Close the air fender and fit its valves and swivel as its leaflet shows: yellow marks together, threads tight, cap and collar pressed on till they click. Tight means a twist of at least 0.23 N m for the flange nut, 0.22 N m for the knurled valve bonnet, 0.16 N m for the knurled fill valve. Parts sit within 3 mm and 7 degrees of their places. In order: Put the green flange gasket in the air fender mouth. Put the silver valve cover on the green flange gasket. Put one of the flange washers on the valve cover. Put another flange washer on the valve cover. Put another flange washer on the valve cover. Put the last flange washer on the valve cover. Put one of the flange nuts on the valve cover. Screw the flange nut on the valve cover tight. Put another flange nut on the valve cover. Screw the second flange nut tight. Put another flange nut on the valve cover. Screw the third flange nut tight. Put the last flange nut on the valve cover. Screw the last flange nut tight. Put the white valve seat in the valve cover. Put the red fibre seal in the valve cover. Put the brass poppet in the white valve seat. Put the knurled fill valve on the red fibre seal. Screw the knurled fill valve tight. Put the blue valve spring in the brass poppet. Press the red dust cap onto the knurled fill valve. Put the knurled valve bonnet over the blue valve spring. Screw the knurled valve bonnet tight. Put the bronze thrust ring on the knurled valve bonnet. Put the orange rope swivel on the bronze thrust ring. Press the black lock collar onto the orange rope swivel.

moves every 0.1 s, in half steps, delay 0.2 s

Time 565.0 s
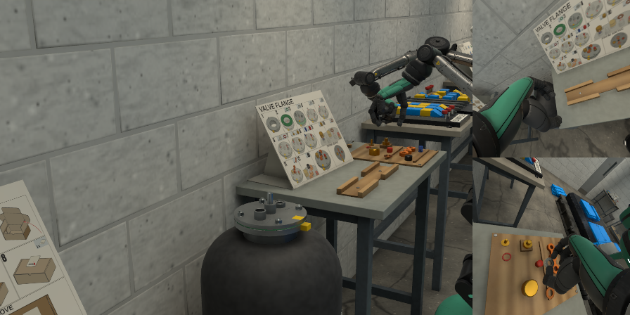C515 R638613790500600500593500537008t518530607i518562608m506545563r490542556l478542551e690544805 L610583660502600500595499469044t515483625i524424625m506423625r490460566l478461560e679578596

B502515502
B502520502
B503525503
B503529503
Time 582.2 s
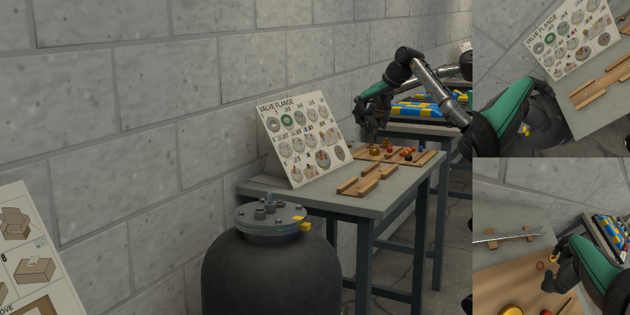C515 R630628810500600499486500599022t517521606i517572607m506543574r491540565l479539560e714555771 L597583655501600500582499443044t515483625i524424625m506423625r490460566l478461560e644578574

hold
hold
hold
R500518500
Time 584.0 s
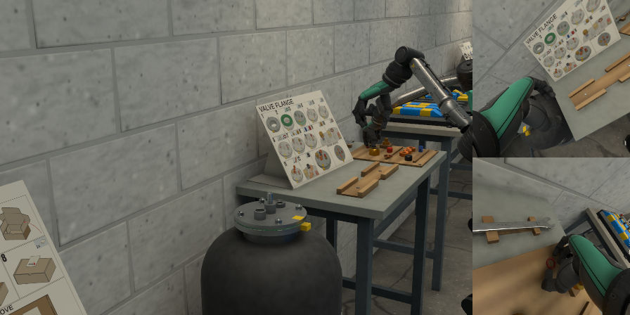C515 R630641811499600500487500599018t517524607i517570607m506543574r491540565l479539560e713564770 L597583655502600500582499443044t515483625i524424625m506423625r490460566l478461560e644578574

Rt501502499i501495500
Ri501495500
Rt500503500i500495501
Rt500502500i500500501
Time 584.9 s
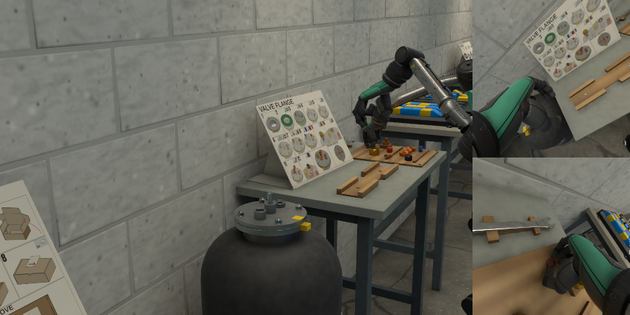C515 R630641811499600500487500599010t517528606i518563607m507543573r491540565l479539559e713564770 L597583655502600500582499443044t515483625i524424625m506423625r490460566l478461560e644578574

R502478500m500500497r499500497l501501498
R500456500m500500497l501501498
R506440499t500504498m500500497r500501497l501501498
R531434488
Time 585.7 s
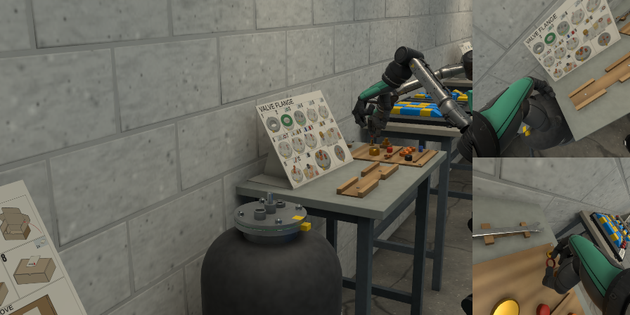C515 R635627808499600500487499599010t518529607i518563608m507543566r490541558l479540554e721553776 L597583655502600500582499443044t515483625i524424625m506423625r490460566l478461560e644578574

R600472461
R598472460498502498500m500502499r500501499l500501499
R597472462498502498500
R593472463498504498500
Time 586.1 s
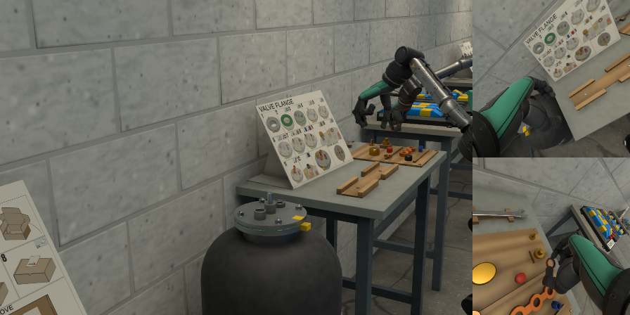C515 R655620800498600501489499599010t518529607i518563608m507543563r490542557l479540552e739545782 L597583655502600500582499443044t515483625i524424625m506423625r490460566l478461560e644578574

R588474467
R571480473
R551486480
R527494489
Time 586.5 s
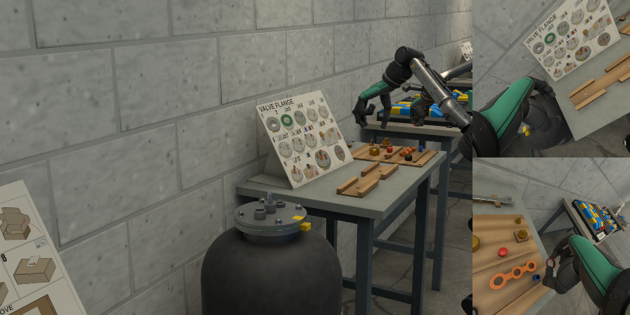C515 R674614792498600501491499600011t518529607i518563608m507545563r490543556l478541551e757542784 L597583655502600500582499443044t515483625i524424625m506423625r490460566l478461560e644578574

hold
hold
hold
hold
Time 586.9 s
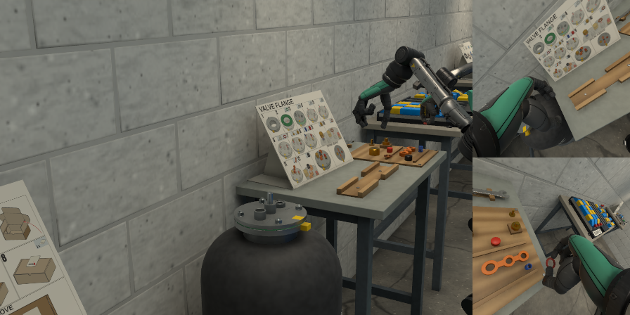C515 R680613789499600500491500600011t518529607i518563608m507545563r490543556l478541551e763542784 L597583655502600500582499443044t515483625i524424625m506423625r490460566l478461560e644578574

hold
hold
R502500500
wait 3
B500501500
B500504502
B501510504
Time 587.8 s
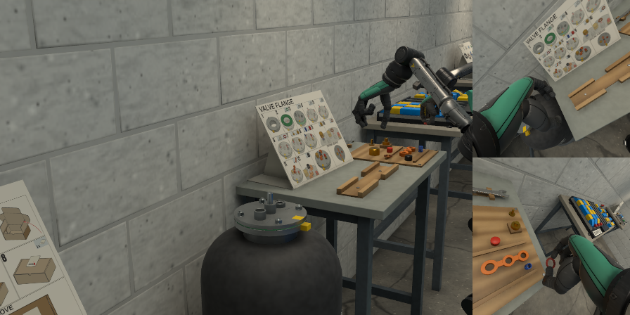C515 R681613789499600500491500600011t518529607i518563608m507545563r490543556l478541551e764542784 L597583655502600500582499443044t515483625i524424625m506423625r490460566l478461560e644578574

B501516506
B502521508
B502526510
B502532512
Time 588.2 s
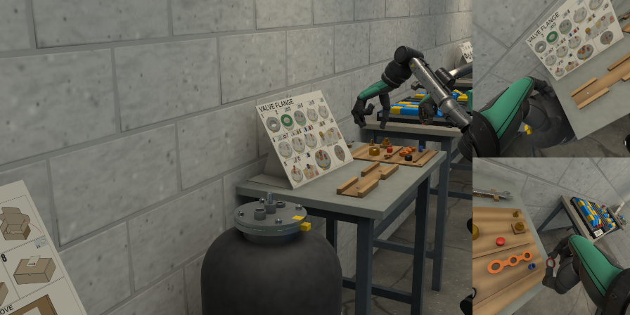C515 R677613787499600500490500599011t518529607i518563608m507545563r490543556l478541551e760542782 L595583652501600500583499444044t515483625i524424625m506423625r490460566l478461560e642578570

B502536514
R498498498 B503541516
B503545518
B503549519
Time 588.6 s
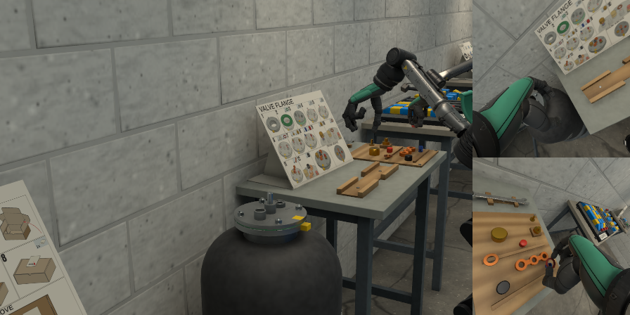C515 R663613777499600500486500599011t518529607i518563608m507545563r490543556l478541551e746542775 L586583639501600500584499447044t515483625i524424625m506423625r490460566l478461560e636578559

B503553520
B504557522
B504559523
B504562524
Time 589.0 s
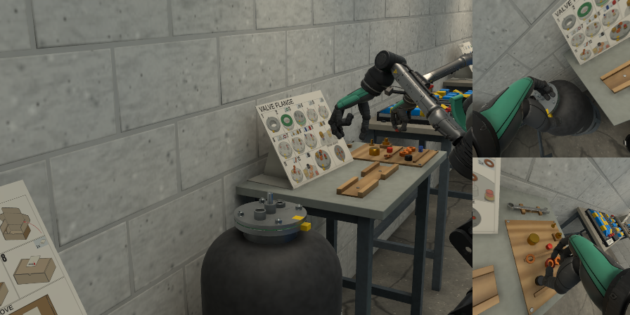C515 R643613760499600500481500598011t518529607i518563608m507545563r490543556l478541551e726542762 L573583618501600500587499451044t515483625i524424625m506423625r490460566l478461560e627578541

B504564525
B504566526
B504567526
B504568526
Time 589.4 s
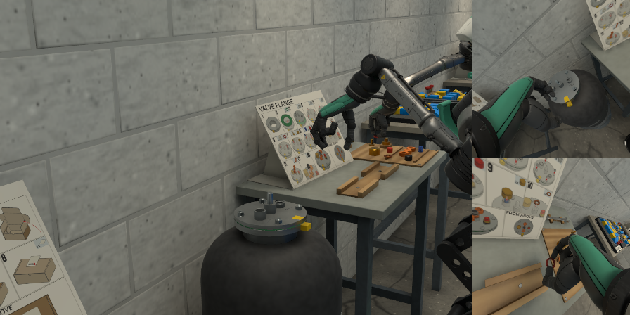C515 R617613736499600500474500597011t518529607i518563608m507545563r490543556l478541551e700542744 L557583590501600500590499457044t515483625i524424625m506423625r490460566l478461560e618578517

B504568526
B503568526
B503567526
B504566526
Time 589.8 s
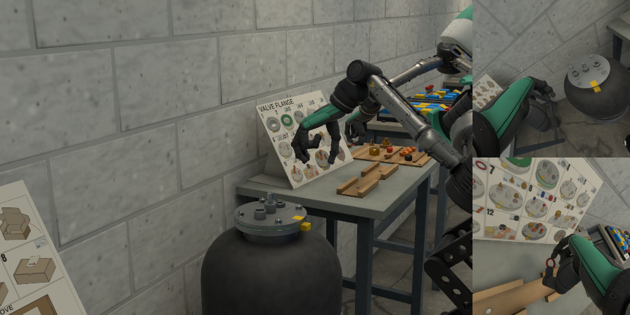C515 R592613708499600500467500594011t518529607i518563608m507545563r490543556l478541551e674542723 L543583558502600500593499464044t515483625i524424625m506423625r490460566l478461560e609578490

B504565525
B504563524
B504560523
B504558523
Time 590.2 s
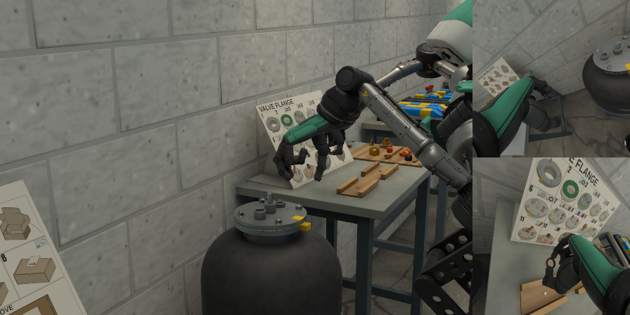C515 R569613679499600500460500592011t518529607i518563608m507545563r490543556l478541551e649542700 L531583526501600501596499471044t515483625i524424625m506423625r490460566l478461560e602578463

B503555521
B503551520
B503547518
B503543517
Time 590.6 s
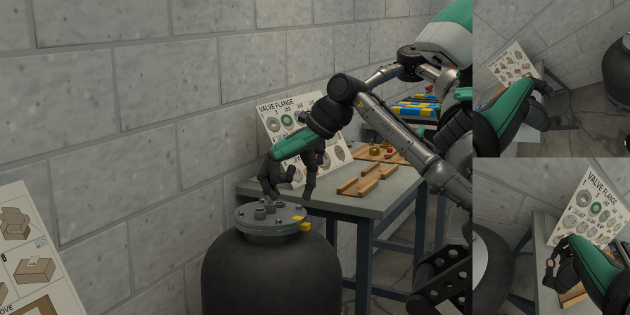C515 R550613653500600500454500589011t518529607i518563608m507545563r490543556l478541551e630542679 L523583497502600501597499478044t515483625i524424625m506423625r490460566l478461560e597578439

B503538515
B502533513
B502529511
B502524509
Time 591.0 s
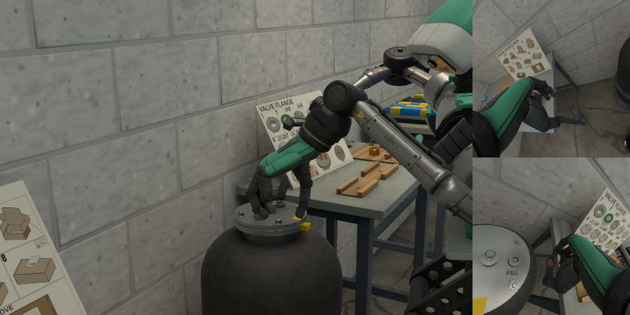C515 R538613632500600500450500587011t518529607i518563608m507545563r490543556l478541551e615542662 L518583475501600501598499482044t515483625i524424625m506423625r490460566l478461560e595578421

B502518507
B501513505
Rt499504498 B500507503
hold
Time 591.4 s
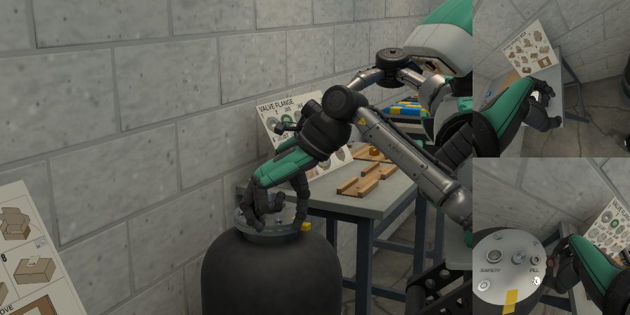C515 R531613619500600500448500585011t518529607i518563608m507545563r490543556l478541551e608542652 L516583462501600501599499485044t515483625i524424625m506423625r490460566l478461560e594578410

hold
hold
hold
hold
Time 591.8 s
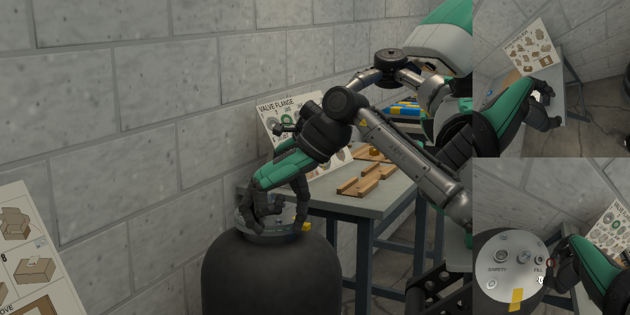C515 R530613618499600500447500585011t517529607i518563608m507545563r490543556l478541551e607542650 L516583460501600501599499486044t515483625i524424625m506423625r490460566l478461560e594578408

hold
hold
hold
R489504516500502500500
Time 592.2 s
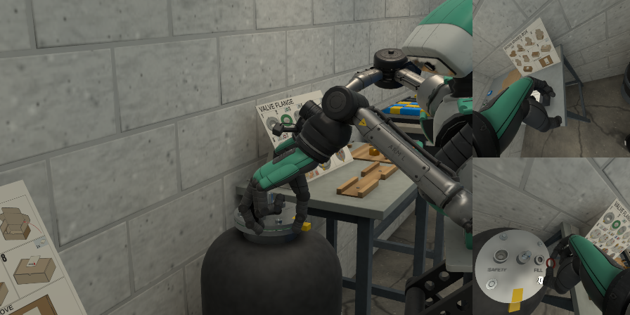C515 R530613618499600500447500585011t517529607i518563608m507545563r490543556l478541551e607542650 L515583460501600501599499486044t515483625i524424625m506423625r490460566l478461560e594578408

R480512531
R480534531500502500500
R485554524500502500500
R492562511
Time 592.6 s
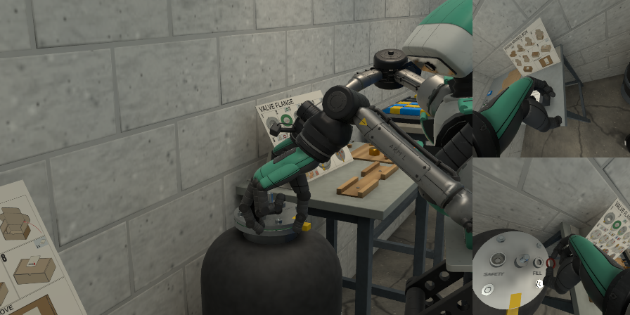C515 R528614621500600500448500585011t517529607i518563608m507545563r490543556l478541551e607543650 L516583460501600501599499486044t515483625i524424625m506423625r490460566l478461560e594578408

R497554504
R500538500
R502524500
R502512500
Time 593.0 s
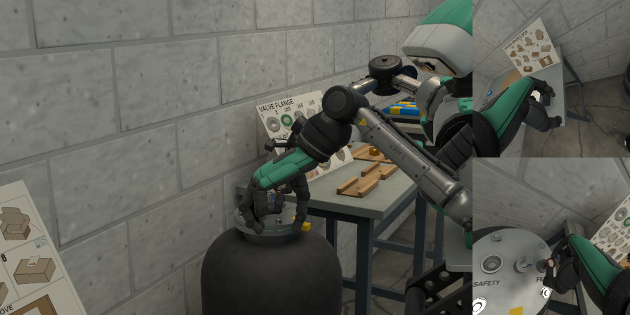C515 R526625624500600500449500586011t517529607i518563608m507545563r490543556l478541551e604548650 L516583460501600501599499486044t515483625i524424625m506423625r490460566l478461560e594578408

R500506500
R500502500
hold
R500500500
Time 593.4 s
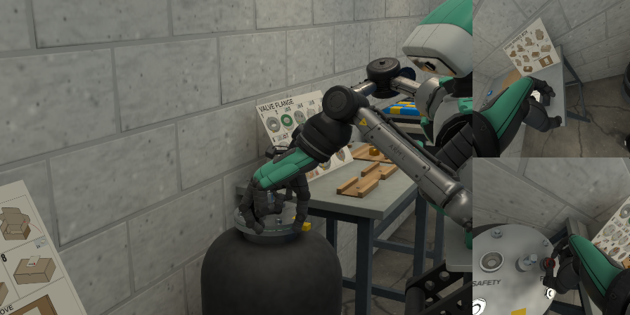C515 R526629624500600500449500586011t517529607i518563608m507545563r490543556l478541551e603549650 L516583460501600501599499486044t515483625i524424625m506423625r490460566l478461560e594578408

hold
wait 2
R500506498
R499512496502500500500
R498512498
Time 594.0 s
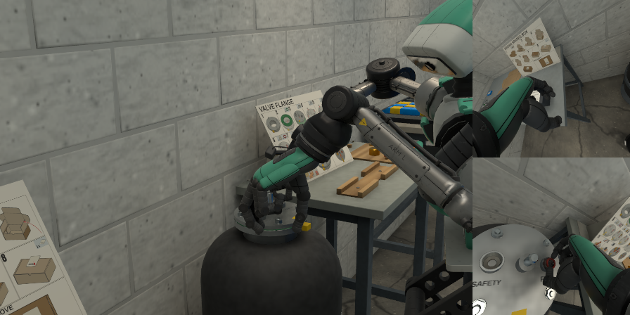C515 R526629624500600500449500586011t517529607i518563608m507545563r490543556l478541551e603549650 L516583460501600501599499486044t515483625i524424625m506423625r490460566l478461560e594578408

hold
hold
hold
Ri501495498
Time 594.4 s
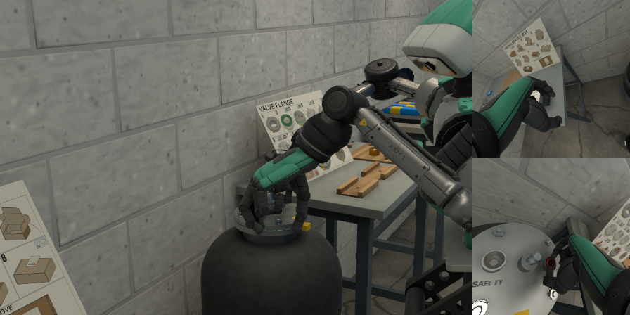C515 R526631623499600501449499586011t517529607i518563608m507545563r490543556l478541551e602550649 L516583460501600501599499486044t515483625i524424625m506423625r490460566l478461560e594578408

Rt500502499i500497499
R500500500t500499500i499500500
Ri500501500
Rt500498500i500502500
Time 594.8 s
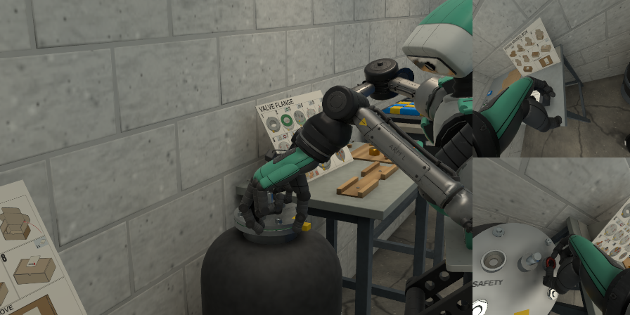C515 R526631623500600500449499586011t517529607i518564608m507545563r490543556l478541551e602550649 L516583460501600501599499486044t515483625i524424625m506423625r490460566l478461560e594578408

Rt500497500i500503500
Rt500496500i500504500
Ri499504500m500500501
Rm500499505r500500503l500500503
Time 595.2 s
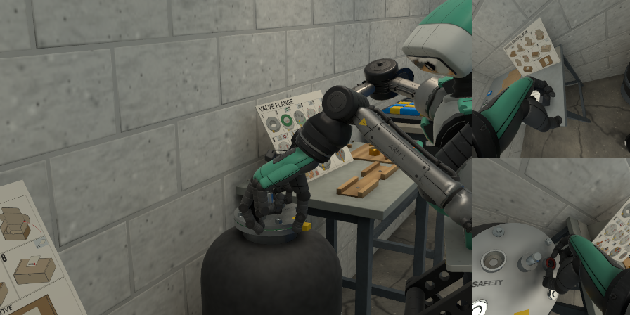C515 R526631623500600501449499586014t517526607i518566608m507545563r490543556l478541551e602550649 L516583460501600501599499486044t515483625i524424625m506423625r490460566l478461560e594578408

Rm500498507r500499504l500499503
Rm500498508r500498507l501498506
Rm500500506r500499504l500499503
Ri500500499m500500504r499500504l500500503
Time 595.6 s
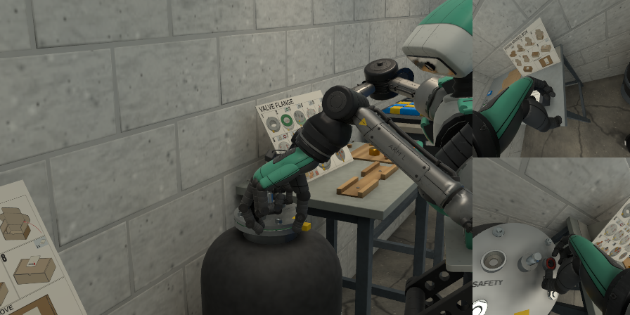C515 R526631623499600501449499586018t517524607i517569608m507544568r490542559l478541554e602550649 L516583460501600501599499486044t515483625i524424625m506423625r490460566l478461560e594578408

R500488500r500500502l500500502
R500474500m500500502r500500502
R502452500r500500502
R502432500r500500502l501500501e518470502
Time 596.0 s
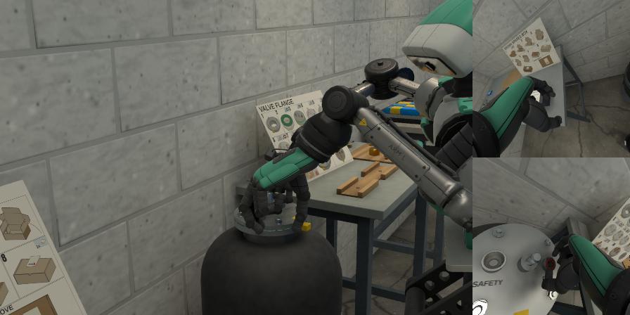C515 R526630623499600500449499586017t517524607i517569607m507543573r490541564l478540558e602550649 L516583460501600501599499486044t515483625i524424625m506423625r490460566l478461560e594578408

R500426500r500499501
R500434500r500499501
R500458500l500499501
hold
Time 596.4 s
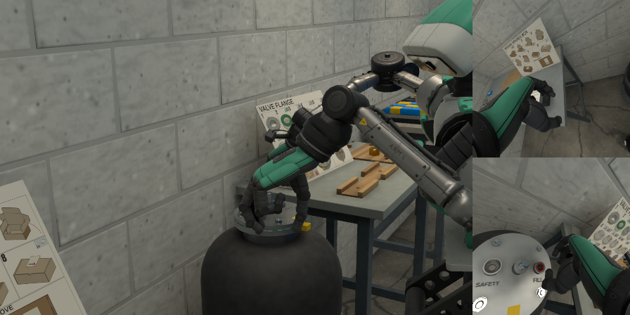C515 R526616623499600500449499586018t517524607i517569607m507544574r490541566l479540559e605545650 L516583460501600501599499486044t515483625i524424625m506423625r490460566l478461560e595578408

hold
R500500500
hold
hold
hold
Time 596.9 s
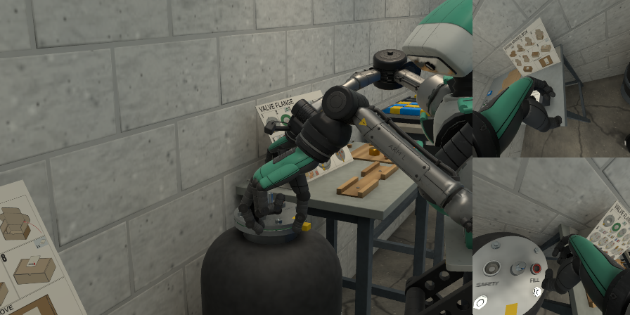C515 R526613623500600500449499586018t517524607i517569607m507544574r490540566l479539560e606543650 L516583460501600501599499486044t515483625i524424625m506423625r490460566l478461560e595578408

R498500498
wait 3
Rt501500501i500502503m500500501
Rt501494509i500510512m499501513
Rt502480517i502523518m498517537
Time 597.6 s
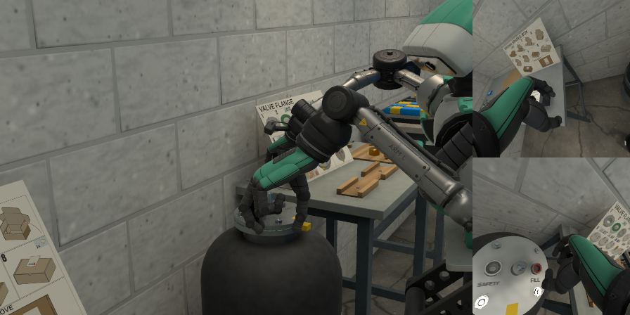C515 R526613623499600501449499586018t517524607i517569607m507544574r490540566l479539560e606543650 L516583460501600501599499486044t515483625i524424625m506423625r490460566l478461560e595578408

Rt501470515i503531513m499540547
Rt499471507i505524504m501553535
Rt498483500i506511499m502543514
Rt497492498i504503499m501528502
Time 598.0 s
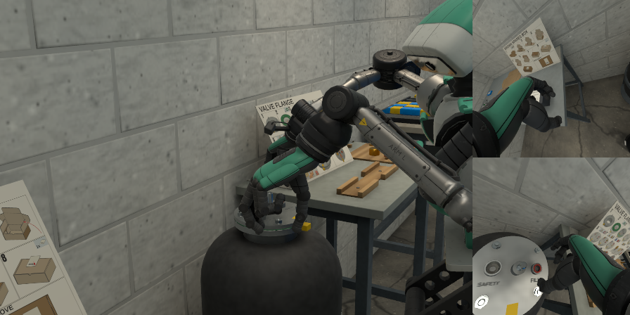C515 R526613623499600501449499586068t518500624i519599626m505568619r490540566l479539560e606543650 L516583460501600501599499486044t515483625i524424625m506423625r490460566l478461560e595578408

Rt498497499i502503499
hold
hold
R511498494500496500500t500510502i500497500m500496500
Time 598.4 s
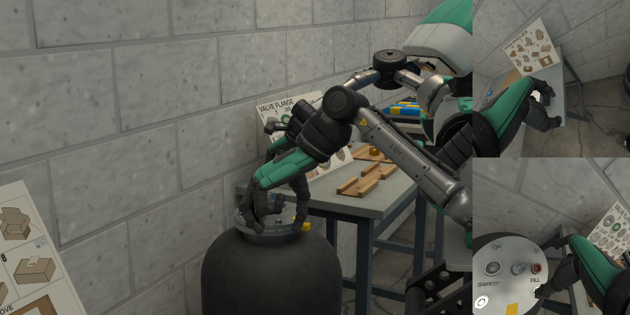C515 R526613623499600501449499586096t515488623i523603625m506606625r490540566l479539560e606543650 L516583460501600501599499486044t515483625i524424625m506423625r490460566l478461560e595578408

R522498490498494500500t500515502i500491501m500490500
R529498487498492500500t500516501i500490500m500488500
R527498487500492500500t500511500m500488500
R516500493500494500500t500510500m500488500
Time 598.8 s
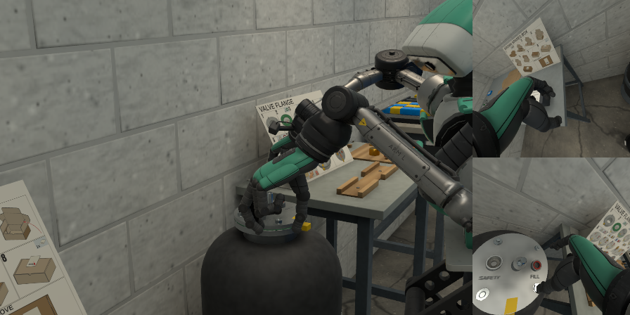C515 R529613622500600500446500584083t515499625i523595627m506599625r490540566l479539560e608543651 L516583460501600501599499486044t515483625i524424625m506423625r490460566l478461560e595578408

R505500497t500512500i501495499m500488500
Rt500513500i501490500m500488500
Rt500510500i500489500m500488500
Rt500509500i500489500m500488500
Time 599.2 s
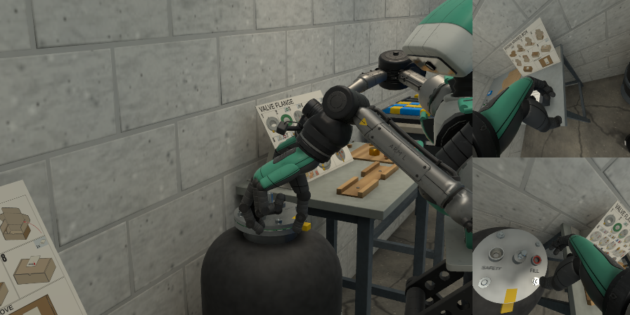C515 R531613620499600500443500582059t515512625i524589626m506584625r490540566l479539560e611544652 L516583460501600501599499486044t515483625i524424625m506423625r490460566l478461560e595578408

Rt500509500i500488500m500488500
Rt500509500i500488500m500489500
Rt500503500i500488500m500495500
Rt500504500i500494500m500497500 B500499500
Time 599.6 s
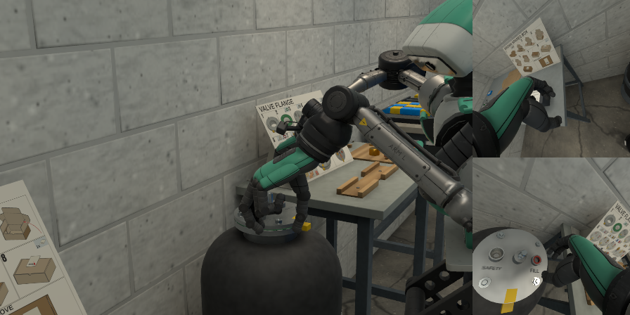C515 R531612620499600500443500582033t515524625i524574626m506569625r490540566l479539560e611544652 L516583460501600501599499486044t515483625i524424625m506423625r490460566l478461560e595578408

Rt500505499i500497499m500497499 B500495498
Rt501516495i499494498m500492497r500500498l500501498 B499490496
Rt500501500i500498500m500499500r500501500l500501500 B498485494
Rm500502501r500501500 B498479492
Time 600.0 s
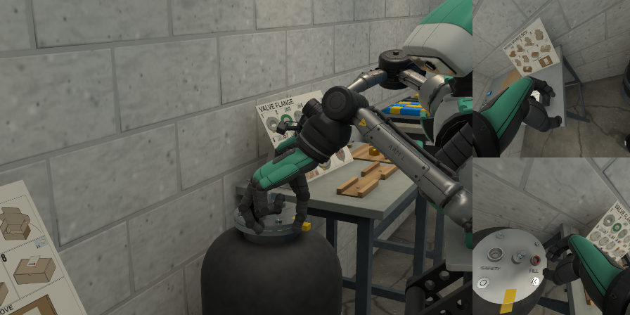C515 R532612621500600500444500583019t515530624i524565625m506564625r490540566l479539560e611544653 L516584461501600501599499485044t515483625i524424625m506423625r490460566l478461560e595578409

Rr500500501l501500501 B498474489
Ri500501500 B497470487
B496465486
Rt500499500 B496460484
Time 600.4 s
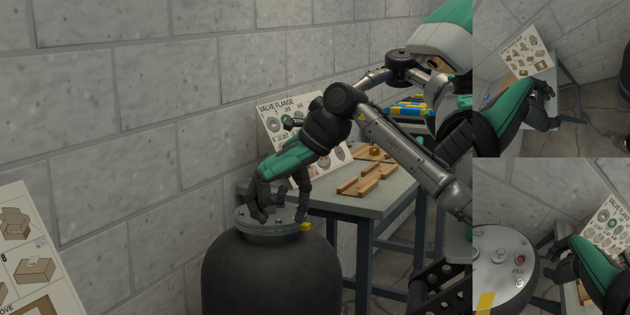C515 R538612632500600500446500584019t515530625i524564625m506564625r490541566l479540560e617544660 L518583473501600501598499483044t515483625i524424625m506423625r490460566l478461560e595578418

B496456482
B495453480
B495449480
B495446478
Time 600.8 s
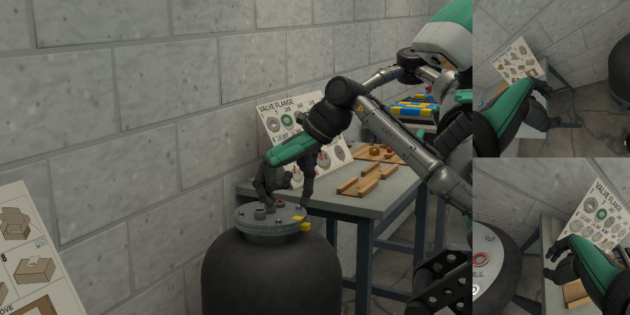C515 R550612652500600500450500587020t515529625i524564625m506564625r490540566l479539560e630544675 L522583494501600501598499478044t515483625i524424625m506423625r490460566l478461560e597578434

B494443477
B493440475
B493438475
B493437474
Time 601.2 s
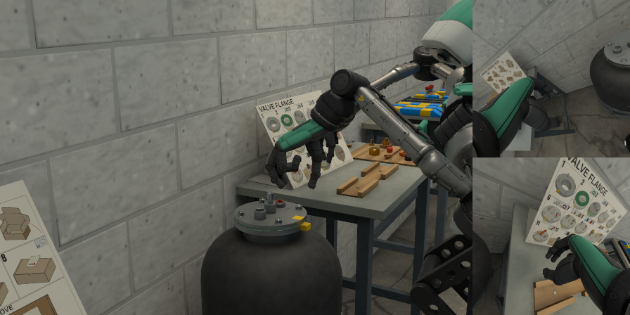C515 R568613677500600500456500590020t515529625i524564625m506564625r490540566l479539560e648544695 L530583521502600501596499472044t515483625i524424625m506423625r490460566l478461560e600578456

B493436474
B493435474
B493434474
B493434473
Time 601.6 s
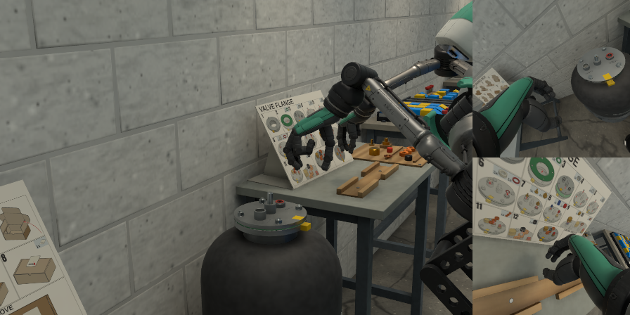C515 R590613706499600500462500593020t515529625i524564625m506564625r490540566l479539560e672544717 L541583553502600500594499465044t515483625i524424625m506423625r490460566l478461560e606578482

B493435473
B493436474
B493437474
B494439475
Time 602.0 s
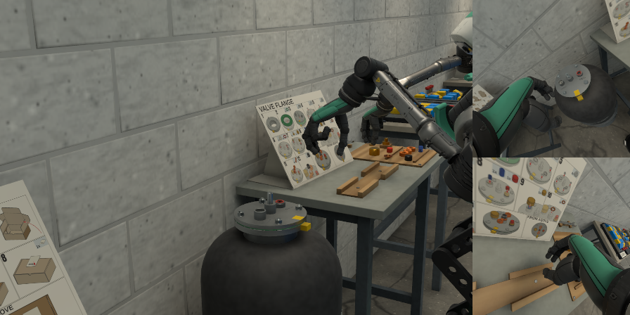C515 R616613733499600500470500595020t515529625i524564625m506564625r490540566l479539560e698544737 L555583584502600500591499458044t515483625i524424625m506423625r490460566l478461560e614578508

B494441476
B494444477
B494447478
B495450480
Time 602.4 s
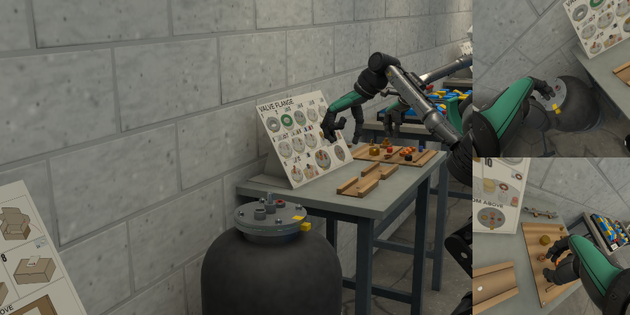C515 R641613756499600500477500597020t515529625i524564625m506564625r490540566l479539560e723544755 L569583612502600500587499451044t515483625i524424625m506423625r490460566l478461560e623578533

B496454482
B496458483
B496462484
B496466486
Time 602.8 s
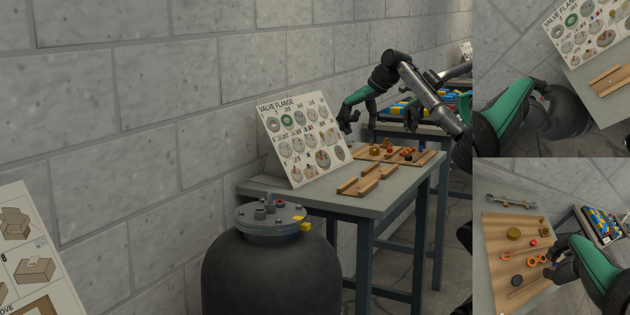C515 R663613773499600500482500598020t515529625i524564625m506564625r490540566l479539560e745544768 L583583634501600500584499446044t515483625i524424625m506423625r490460566l478461560e632578552

B497471488
B498476490
B499481492
B499486495
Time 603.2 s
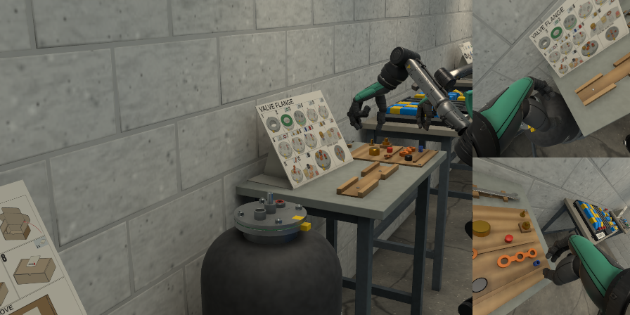C515 R678613784499600500486500599020t515529625i524564625m506564625r490540566l479539560e761544776 L593583648501600500582499443044t515483625i524424625m506423625r490460566l478461560e639578565

B499492497
hold
hold
hold
